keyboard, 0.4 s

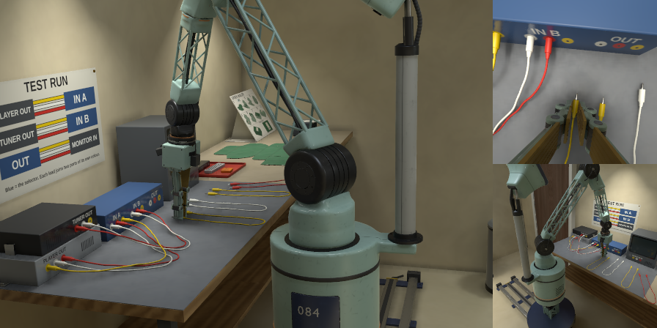R -251 608 1960, -10 99 4, 37 0 93, 11. Base. Camera 1434, -1 23 97, 100 5 0

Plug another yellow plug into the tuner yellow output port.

> a1 r16 s3 x11
